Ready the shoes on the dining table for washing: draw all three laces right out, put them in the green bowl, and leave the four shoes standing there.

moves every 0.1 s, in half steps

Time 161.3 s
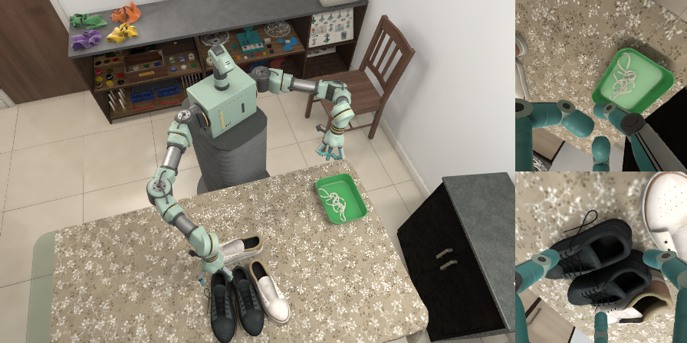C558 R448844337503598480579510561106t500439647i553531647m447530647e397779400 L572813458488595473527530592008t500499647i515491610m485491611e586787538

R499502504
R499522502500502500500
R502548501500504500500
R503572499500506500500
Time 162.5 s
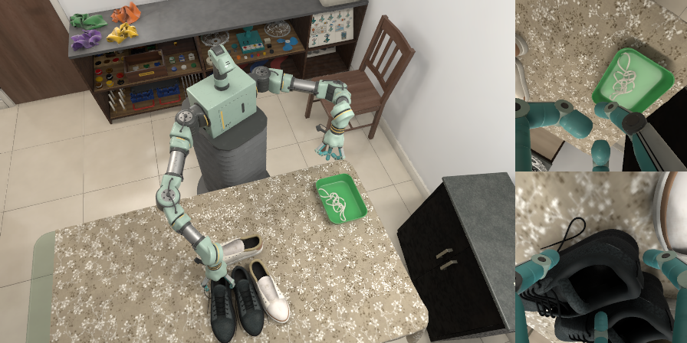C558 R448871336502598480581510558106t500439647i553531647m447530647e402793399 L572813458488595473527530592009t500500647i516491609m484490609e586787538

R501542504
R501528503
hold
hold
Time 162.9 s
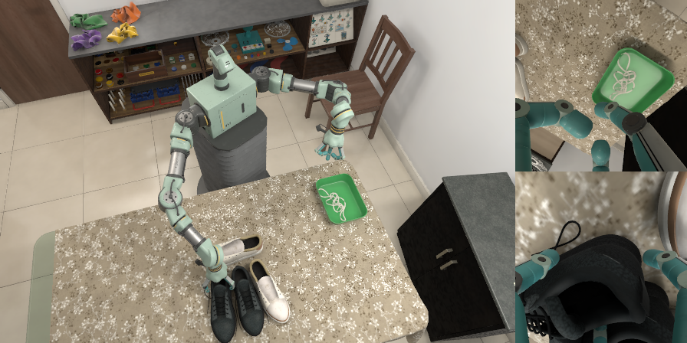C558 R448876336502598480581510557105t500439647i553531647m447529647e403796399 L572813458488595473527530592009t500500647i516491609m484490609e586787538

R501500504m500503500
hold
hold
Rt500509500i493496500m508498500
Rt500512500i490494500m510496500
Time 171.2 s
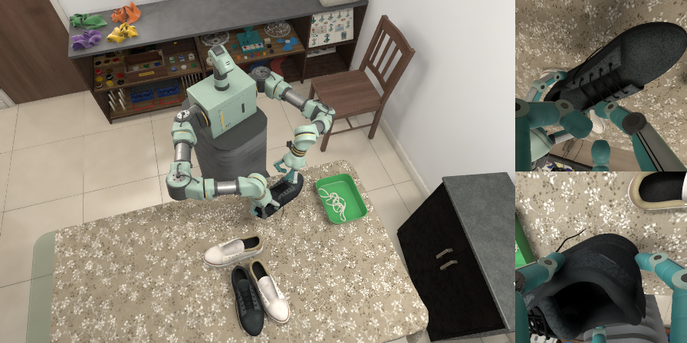C558 R499829408515598514406510533090t500445647i545525646m452524647e419766400 L523807429475594477571534562009t500500647i516491609m484490609e566785498

hold
hold
L480504502506500496500
L463510498510498489500
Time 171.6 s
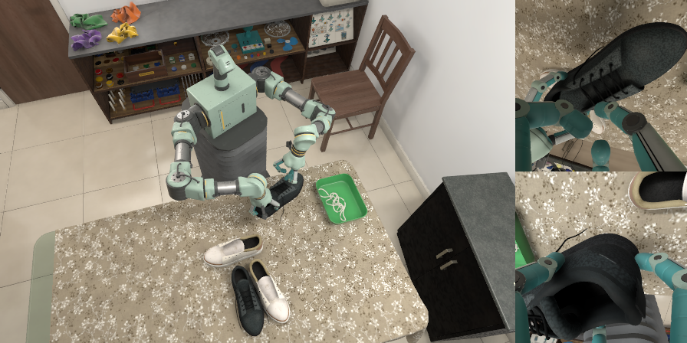C558 R499829408515598514406510533090t500445647i545525646m452524647e419766400 L523807429475594478571533562009t500500647i516491609m484490609e565785498

L447516495514498483500
Ri475482495m531476491 L445516495514498482500
L459512497511498487500
L475506500
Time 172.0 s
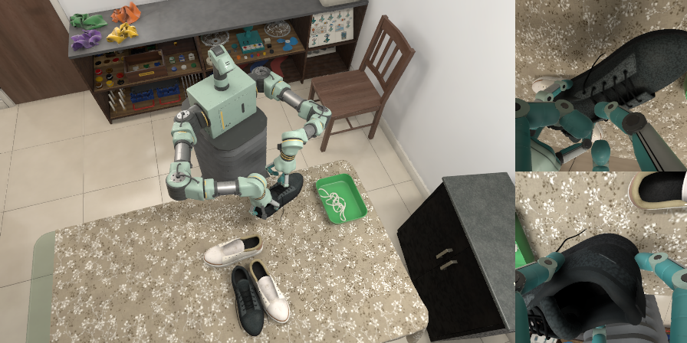C558 R499829408516598514406510533090t500445647i545524646m452524647e419766400 L516810428483597485573523565009t500500647i516491609m484490609e560780493

hold
hold
hold
hold
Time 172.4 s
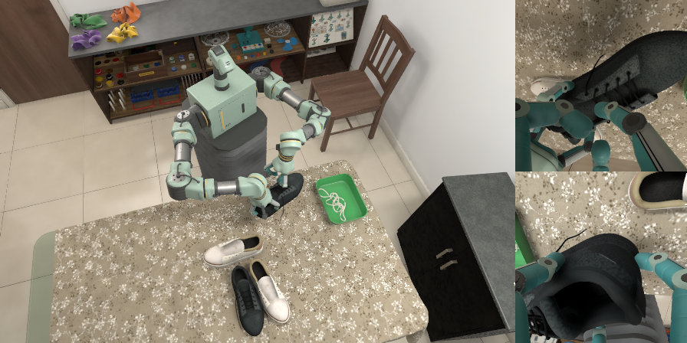C558 R499829408515598514406510533090t500445647i545524646m452524647e419766401 L515810428484598486573521565009t500500647i516491609m484490609e559780492

L501508496504500495500
L501520490507500490500
L503530484509500486500
L503534484509500486500
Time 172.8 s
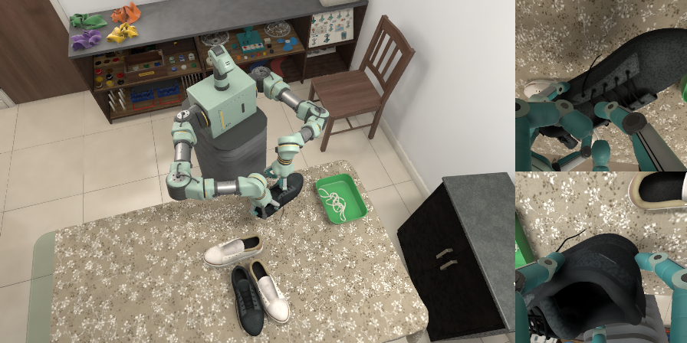C558 R499829408516598514406510533090t500445647i545524646m452524647e419766400 L515813427489599489574516566009t500500647i516491609m484490609e557779490

L502532488507500490500
Rt499527496i475483495m530475491 L499528496504500493500
L497524501
L497520503
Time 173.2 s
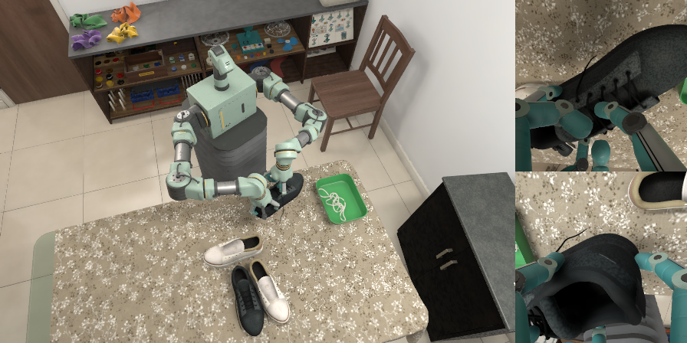C558 R499829408516598514406510533090t500445647i545524646m452524647e419766400 L515818425493599492574511566009t500500647i516491609m484490609e555780488

L494512500497500503500e496528494
L490506497494500506500
L487500494491500510500
L485498493490500511500
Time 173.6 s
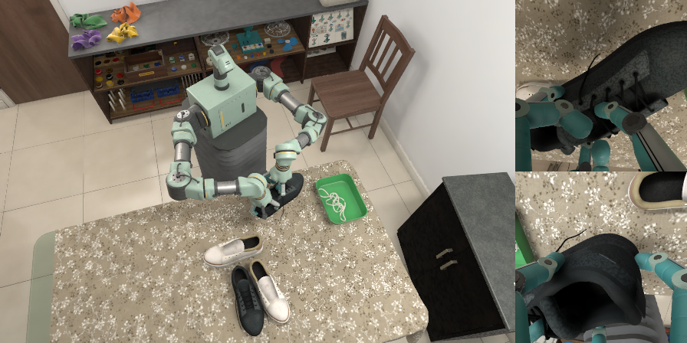C558 R499829408516598514406510533090t500445647i545524646m452524647e419766400 L514820425490599490574514566009t500500647i516491609m484490609e555784487

L488496492490500511500
L488496492490500511500
hold
Rt499526496i476483495m531475490
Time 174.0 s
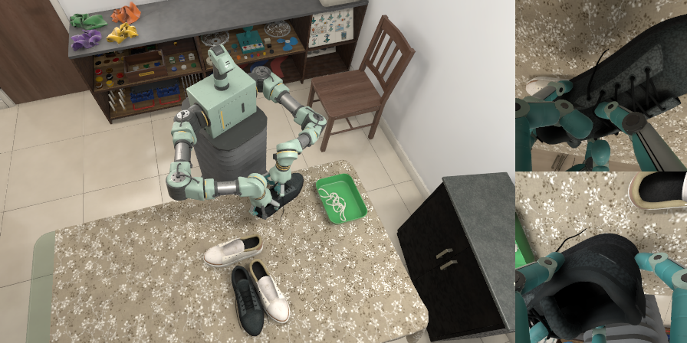C558 R499829408515598514406510533090t500445647i545524646m452524647e419766400 L512820423484598485573522565009t500500647i516491609m484490609e555787488

hold
hold
Rt499528495i477484495 L499496502491502510500
L499496502484502518500
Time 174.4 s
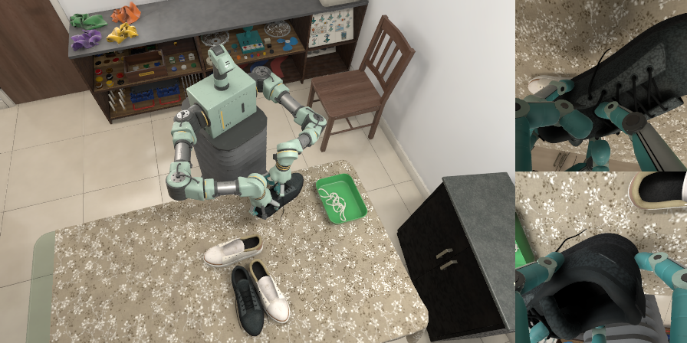C558 R499829408516598514406510533090t500445647i545524646m452524647e419766400 L512819422482597483572525564009t500500647i516491609m484490609e555788488

L500496500477502526500
Rt499527496 L500496500474500527500
L500496500474500529500e514584528
L498496499474500529500
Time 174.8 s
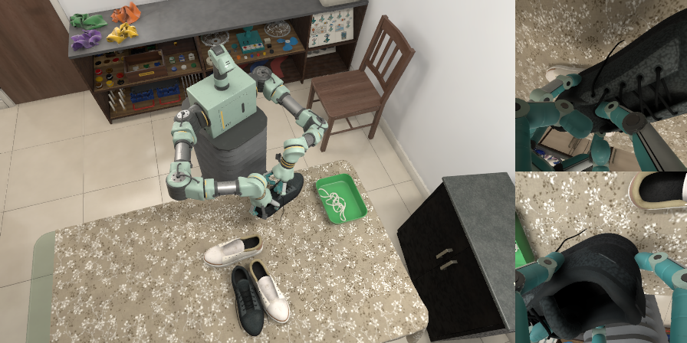C558 R499829408516598514406510533090t500445647i545524646m452524647e419766400 L511819421469591471568542560009t500500647i516491609m484490609e559798492

L498498499473500531500
L500498500471500531500
L502498501468500534500
L502498501467500538500t500499499
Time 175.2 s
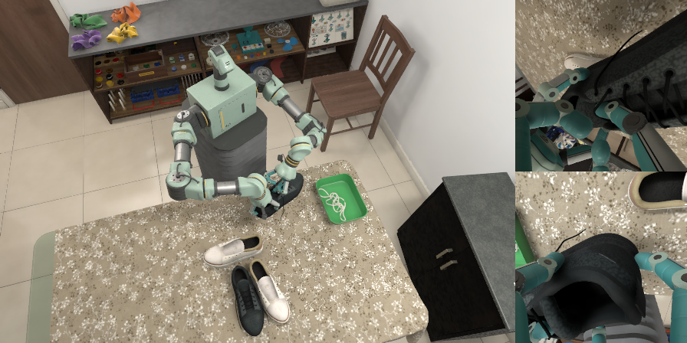C558 R499829408516598514406510533090t500445647i545524646m452524647e419766401 L511819420455579458560561552009t500500647i516491609m484490609e560811497

L503498499464500541500
L501498498463500543500e469614538
L501498498461500542500
L501498498461500542500
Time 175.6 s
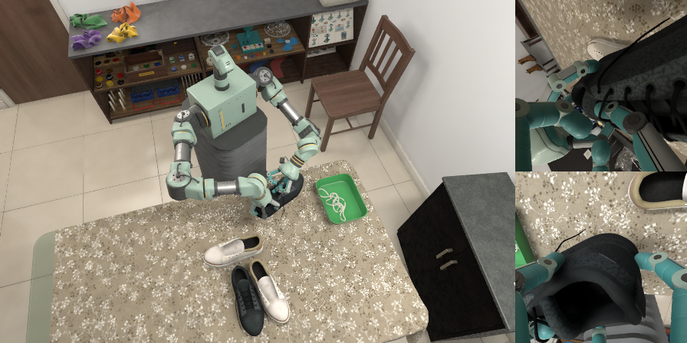C558 R499829408516598514406510533090t500445647i545524646m452524647e419766400 L510818419441561447546579540009t500500646i516491609m484490609e557827503

L499490502461500542500
L501480504461500542500
Rt499527496i478484496m530474490 L498470506464500541500e438578522
L498466506464500541500
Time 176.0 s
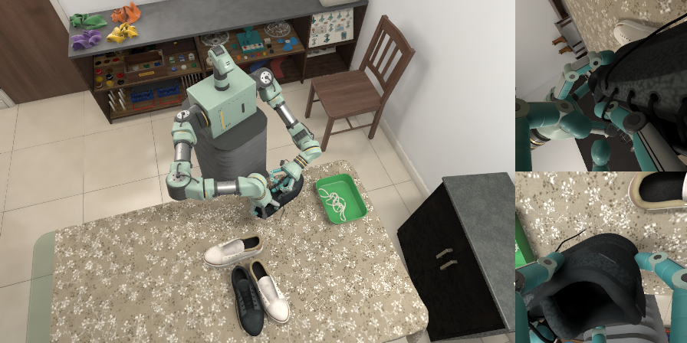C558 R499829408516598514406510533090t500445647i545524646m452524647e419766400 L510815419430533437525594521009t500500646i516491609m484490609e549841508

L496466507467500531500
L492468506470502520500t500499500
L489470507474502510500
L487470506477502505500
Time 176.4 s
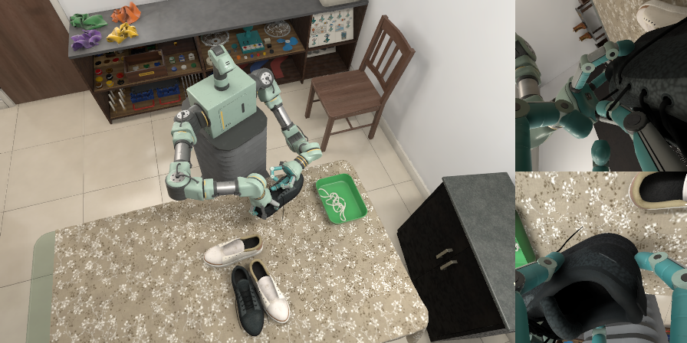C558 R499829408516598514406511533090t500445647i546524647m453524647e419766400 L509811419427516434515599508010t500502648i516491609m484490609e542848510

L486470506477502505500
L486468506477502505500t500496498
Rt499526496 L486470506478502503500t500496498
L487472506478502503500
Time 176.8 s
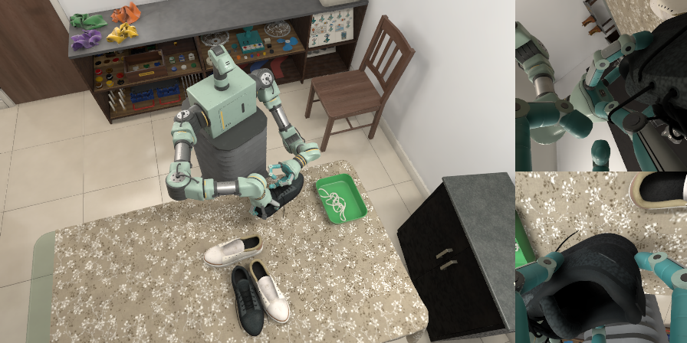C558 R499829408516598514406511533090t500444646i545524647m452523647e419766400 L507806420426506433513599495009t500500647i516491609m484490609e538851509

L487472506478502503500
Rt499528496i478485496m530474490 L489474507480500504500
R499496504500500500500 L492480506485500501500
L494486504491500501500
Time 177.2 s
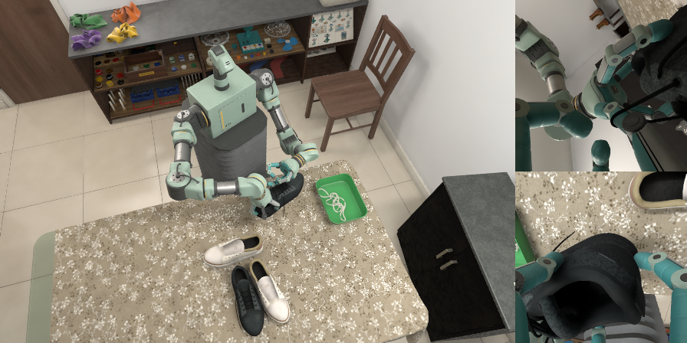C558 R499829408516598514406510533090t500444646i545524647m452523647e419766400 L505803420426499433511598486009t500499646i516491609m484490609e534852508

Rt499527496
hold
hold
hold
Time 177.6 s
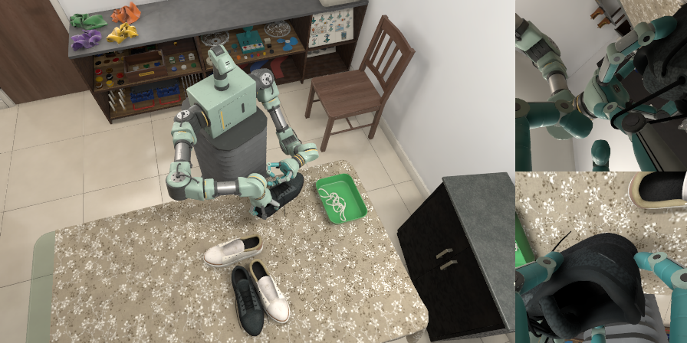C558 R499829408515598514406510533090t500444646i545524647m452523647e419766400 L505803420425497433511598484010t500499646i516491609m484490609e533853508

hold
Lt500501500
hold
Rt499527496i479485496
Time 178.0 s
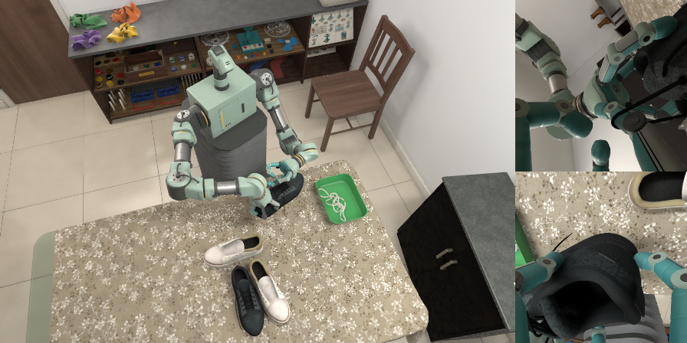C558 R499829408515598514406510533090t500444646i545523647m452523647e419766400 L505803420425497433511598484009t500500646i516491609m484490609e533853508

hold
hold
hold
hold
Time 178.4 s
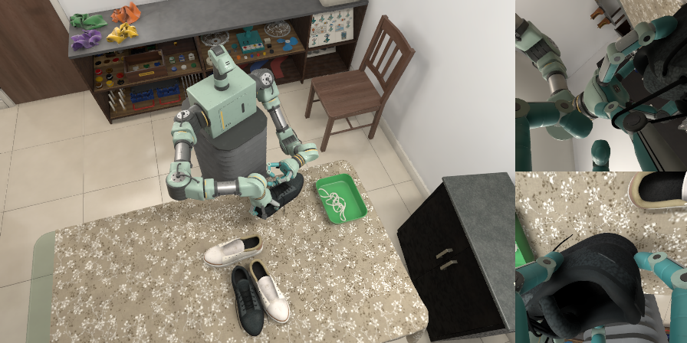C558 R499829408515598514406510533090t500444646i545523647m452523647e419766400 L505803420425497433511598484009t500500646i516491609m484490609e533853508

hold
hold
hold
L498492508
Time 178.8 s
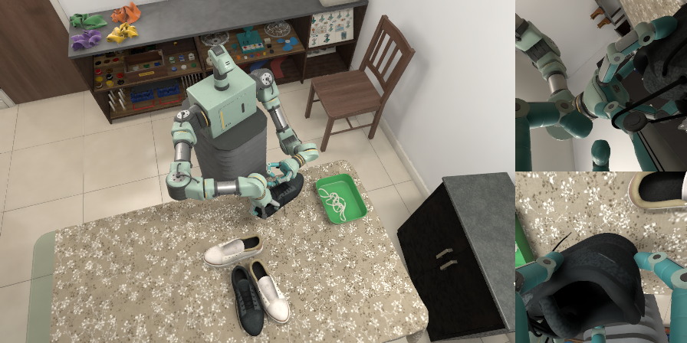C558 R499829408515598514406510533090t500444646i545523647m452523647e419766400 L505803420425497433511598484009t500500646i516491609m484490609e533853508

L494486513499500497500
L493482517
L491480520499500496500
L489480520499500497500e503496497
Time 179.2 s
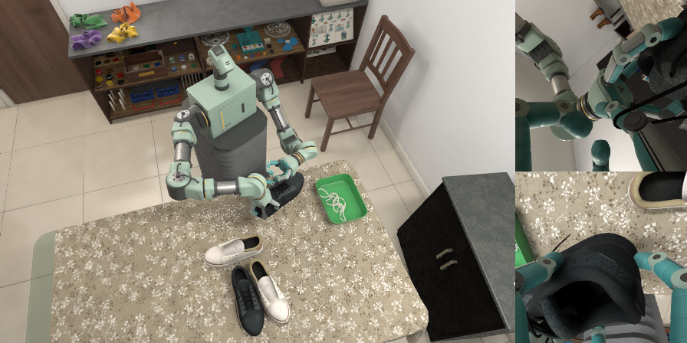C558 R499829408516598514406510533090t500444646i545523647m452523647e419766400 L504801422426498433512598484009t500501647i516491609m484490609e534852508

L489478520499500496500t500499500e502496494
Rt499528496i480485496 L489478520497500497500e502496494
L489478520e506496496
L489478520497500497500e509494499
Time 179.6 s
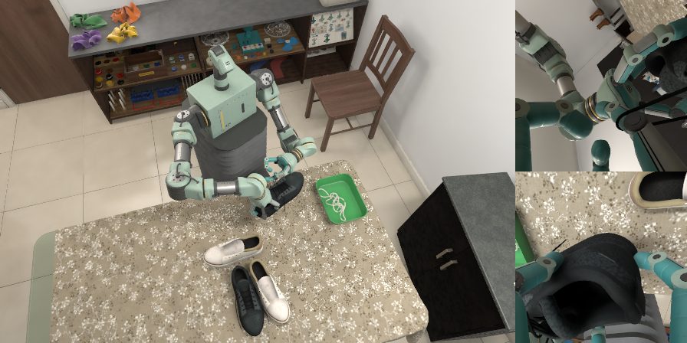C558 R499829408516598514406510533090t500444646i545523647m452523647e419766400 L503798425426499433514598483010t500501647i516491609m484490609e534852508

L489478520499498496500e509494499
R501496503 L489478520t500498499
L489478520499498496500t500497499
L489480520499500496500
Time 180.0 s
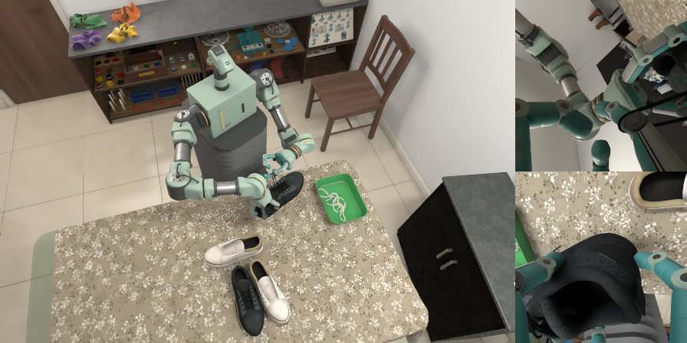C558 R499829408516598514406510533090t500444646i545523647m452523647e419766400 L501796427426500433516597482010t500501647i516491609m484490609e536851508

L489478520
L491478520499500496500t500497499
L491478520
L491480520499500496500
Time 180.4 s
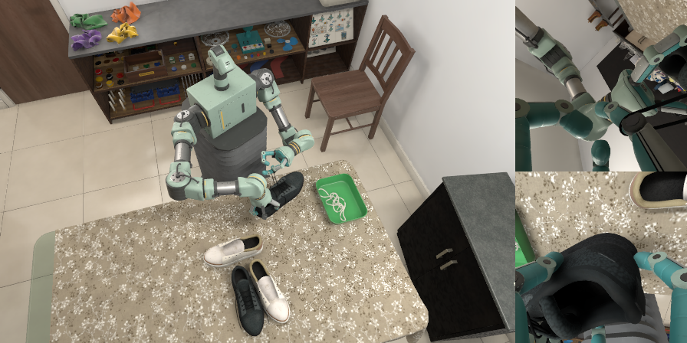C558 R499829408516598515406510533090t500444646i545523647m452523647e419766400 L500793429426501433518597482009t500500647i516491609m484490609e537850508

L489480520
L489480520499500496500
L489478520
L489478520497498495500t500498499
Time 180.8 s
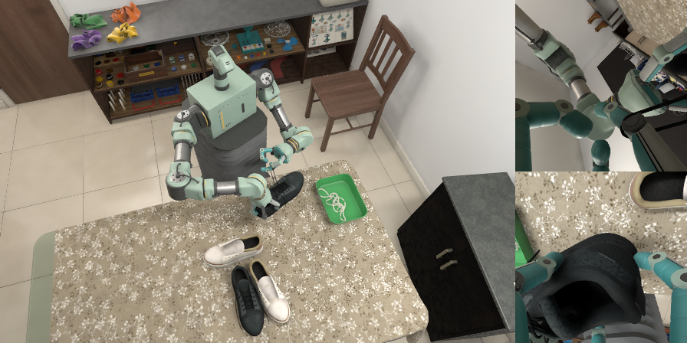C558 R499829408516598515406510533090t500444646i545523647m452523647e419766400 L498791432426502433520596481009t500500647i516491609m484490609e539849508

L489478520
L489480520
L489480520499500496500
L491480520t500498498
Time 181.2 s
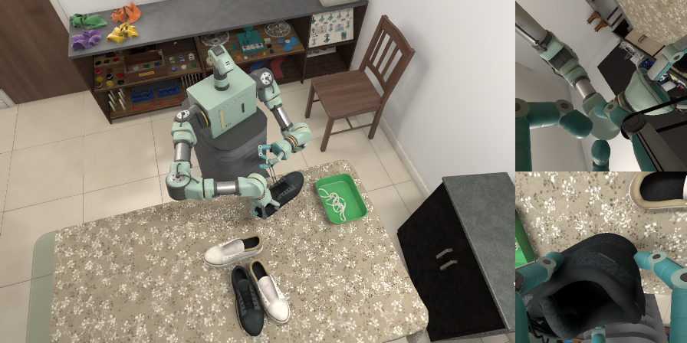C558 R499829408516598515406510533090t500444646i545523647m452523647e419766400 L497788434427503432521596480009t500500647i516491609m484490609e540848508

L491478520499500496500e509486492
L491478520499498496500
L493480521502498494500
L505486529513496487500t500498500
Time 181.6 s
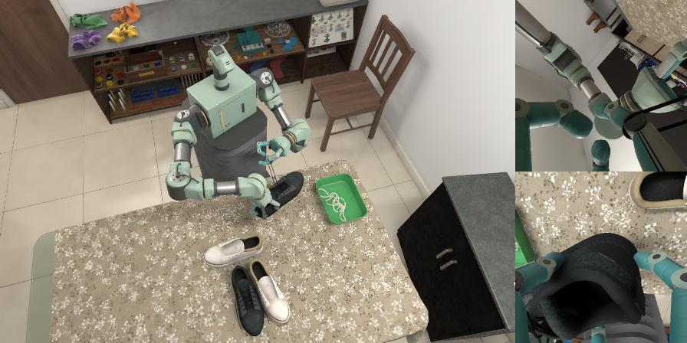C558 R499829408516598514406510533090t500444646i545523647m452523647e419766400 L496786436427504432524595480009t500499646i516491609m484490609e542846507

L523494539523492480500t500499500
Rt499528496i481486496m531474490 L540498546532488473500
L548502553538486468500t500499500
L552504555540486467500e620382539
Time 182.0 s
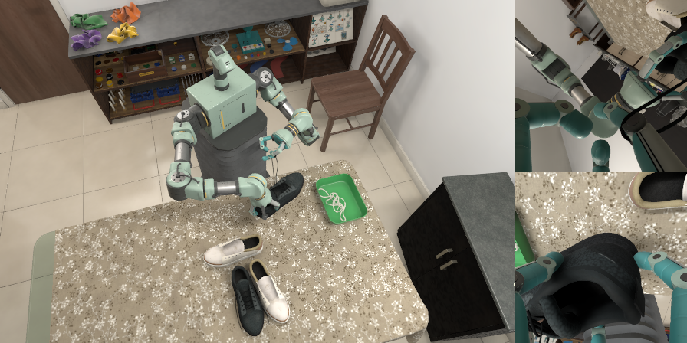C558 R499829408515598514406510533090t500444646i546523647m452523647e419766400 L501786443432524430537593497010t500499646i516491609m484490609e556836510

Rt499527496 L552508555542486467500t500501500e607374541
L550508554542486467500t500501500e595374543
L550508554543486465500e586370547
L557512565543486465500e578372559
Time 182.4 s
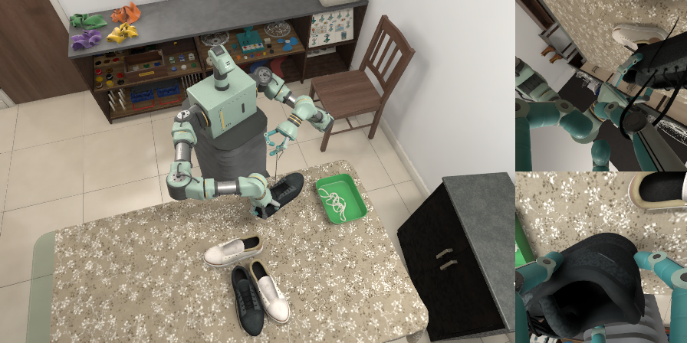C558 R499829408515598514406510533090t500444646i546523647m453523647e419766401 L509789450444550434551584519009t500500646i516491609m484490609e572817517

L566516576543488465500e571380573
L576522590543488465500e561390585
L581526600543490465500
L583528607545490466500
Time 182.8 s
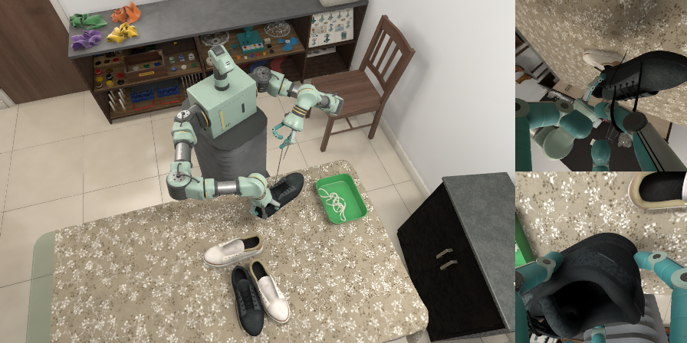C558 R499829408515598514406510533090t500444646i546523647m453523647e419766401 L520793463458572444563567539009t500500646i516491609m484490609e582799529

L584530609545492466500
L584530609545492466500
L581532602542492467500e517434585
L563530565538494472500
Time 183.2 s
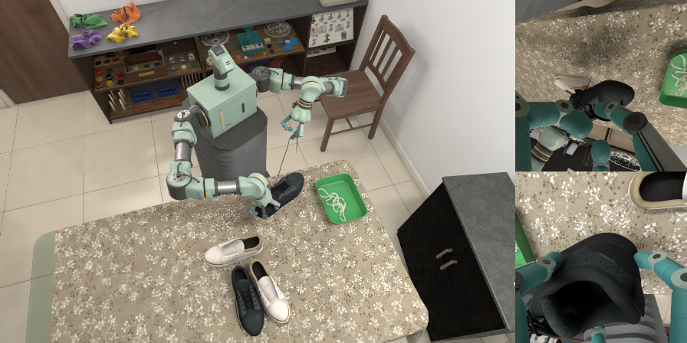C558 R499829408515598514406510533090t500444646i546523647m453523647e419766401 L532798478472587459570548553009t500500646i516491609m484490609e587786545

L541528517532494479500
L510522455523496488500
L485518405514498496500
L466516371508500502500
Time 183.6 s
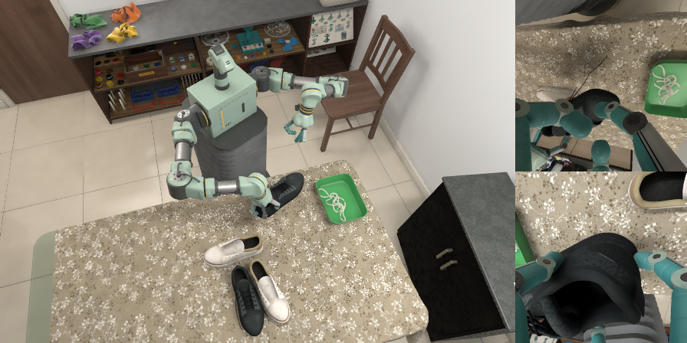C558 R499829408515598514406510533090t500444646i546523647m453523647e419766401 L536802474480594471572534561009t500500646i516491609m484490609e586782541

L458514356504500506500e454520355
L456514351502500507500e446528354
L456514351502500507500e438530360
L456514351502500507500e430528366
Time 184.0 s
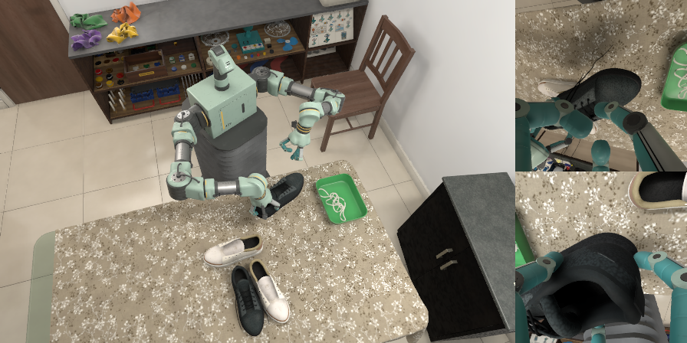C558 R499829408515598514406510533090t500444646i546523647m453523647e419766401 L530805452477594474571535561009t500500646i516491609m484490609e580784520

L456514356500500506500
L461512374500500506500
L467508401
L479504436499500504500
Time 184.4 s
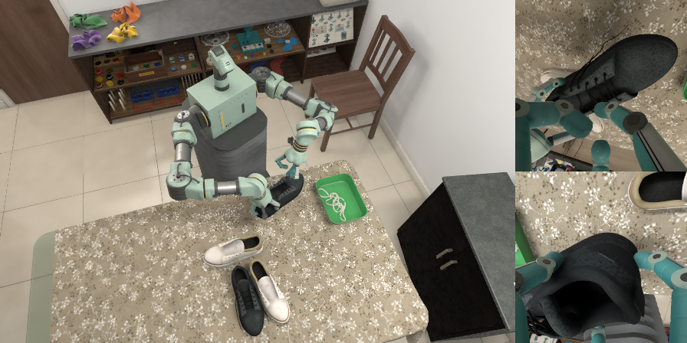C558 R499829408515598514406510533090t500444646i546523647m453523647e419766401 L525807434474593475570536562009t500500646i516491609m484490609e569786503

hold
hold
hold
hold
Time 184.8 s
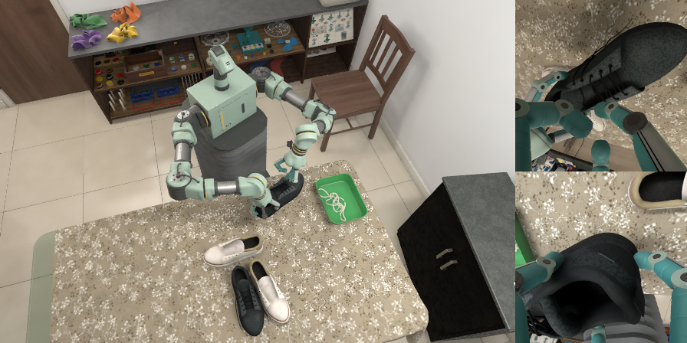C558 R499829408515598514406510533090t500444646i546523647m453523647e419766401 L524807430473593475570537562009t500500646i516491609m484490609e567787500

hold
hold
L481514488507500492500
L465532472516500484500
L448548458522502478500
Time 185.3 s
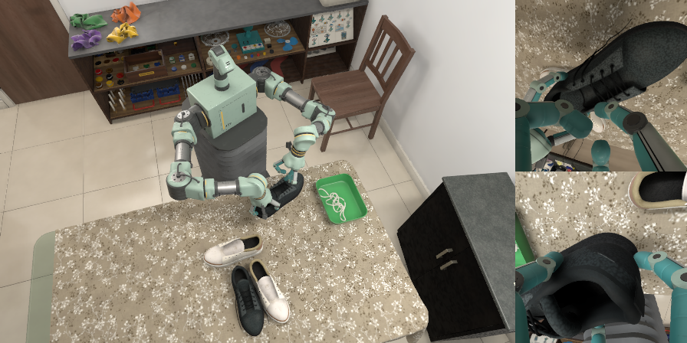C558 R499829408515598514406510533090t500444646i546523647m453523647e419766401 L522809428476594477571533562009t500500646i516491609m484490609e565786497

L443554454523502474500e416488420
L455550464517500480500
L471544480
L487538494504500495500
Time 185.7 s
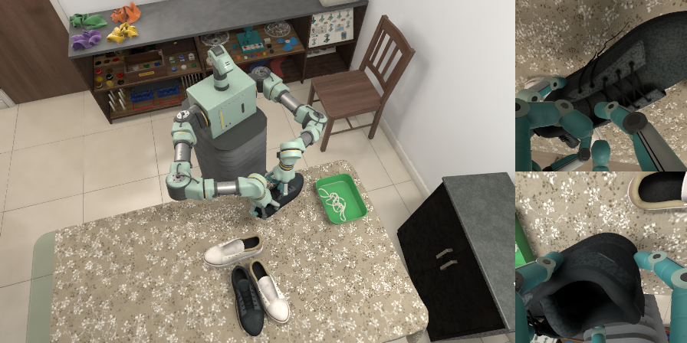C558 R499829408515598514406510533090t500444646i546523647m453523647e419766401 L515817422486598488574519565009t500500646i516491609m484490609e555785488

L497534503
L497532503
L495530503
L492522498497500503500
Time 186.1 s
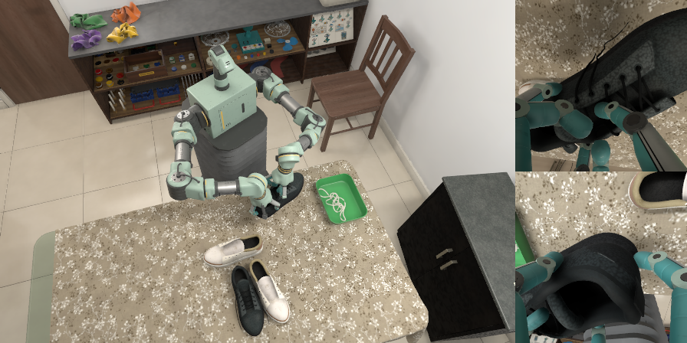C558 R499829408515598514406510533090t500444646i546523647m453523647e419766401 L515823422487598488574518565009t500500646i516491609m484490609e554789487

L487510494494500506500
L486502491491500510500t500500501
L484498491490500511500
L485496489490500511500
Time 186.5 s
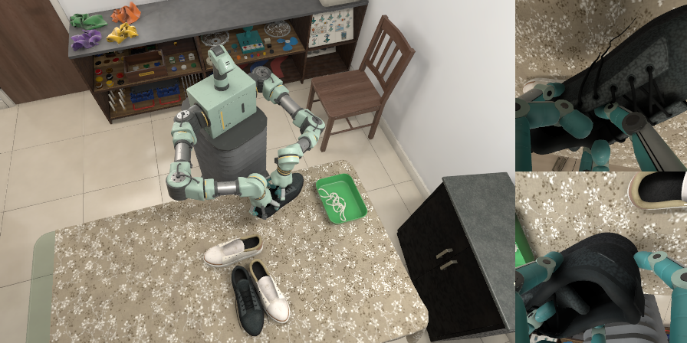C558 R499829408515598514406510533090t500444646i546523646m453523647e419766401 L513824420483597485573523564009t500500647i516491609m484490609e554792487

L485496489490500511500
L488496492t500501500
hold
hold
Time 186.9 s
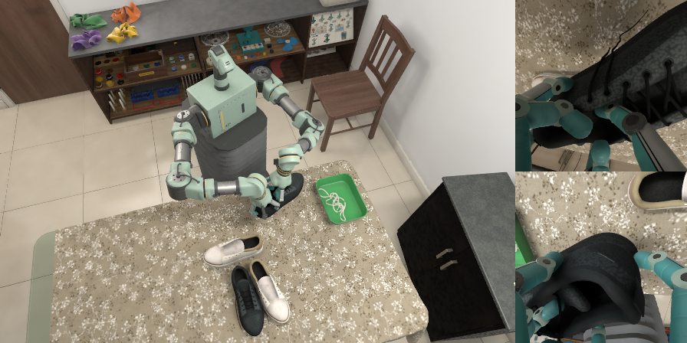C558 R499829408515598514406510533090t500444646i546523646m453523647e419766401 L511824418479596481572528563009t500500647i516491609m484490609e553795487

hold
hold
L499498504491500508500
L499496502487500515500t500499499
L499496502481500521500
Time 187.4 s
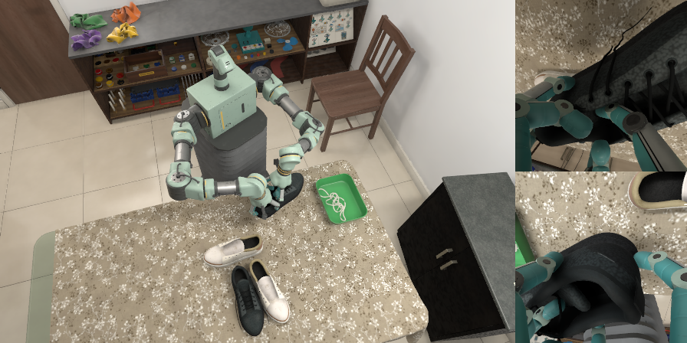C558 R499829408515598514406510533090t500444646i546523646m453523647e419766401 L510824418476595478571533562009t500500647i516491609m484490609e554797488

L499496502479500525500e510566522
L497496501477500526500
L498496499477500526500
L498496499477500524500
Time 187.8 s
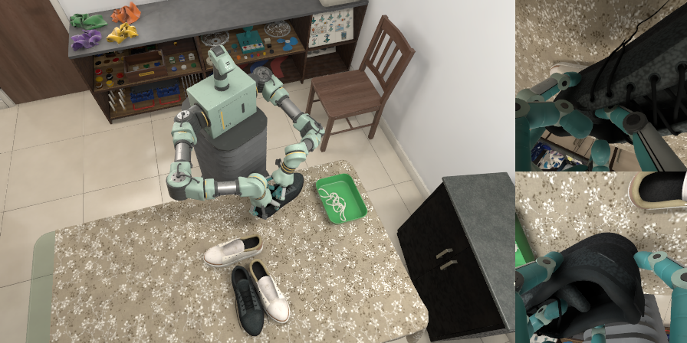C558 R499829408515598514406510533090t500444646i546523646m453523647e419766401 L510824417464588468566548558009t500499646i516491609m484490609e556807492

L498496499477500526500t500501501
L499492502474500529500
L499488502469500536500
L499482502466500540500
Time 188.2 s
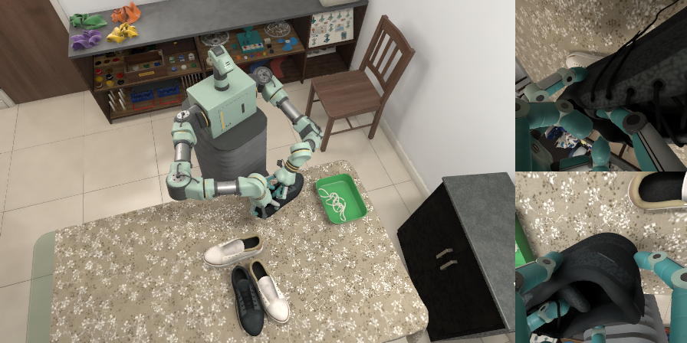C558 R499829408515598514406510533090t500444646i546523646m453523647e419766401 L509823417454579459560561552009t500500647i516491609m484490609e556817496

L501482503463500543500e473600538
L502480501461500542500
L499480502461500542500
L499476502461498542500
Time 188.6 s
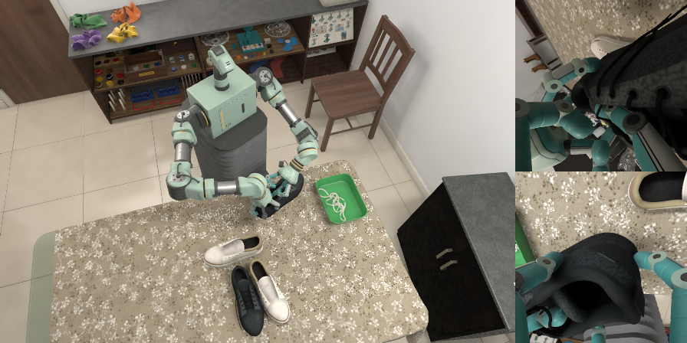C558 R499829408515598514406510533090t500444646i546523646m453523647e419766401 L508820416437555445542583536009t500500647i516491609m484490609e552831502

L499470504463498543500
L501466504463500543500
L501464503466500541500e441564514
L504466501473500538500
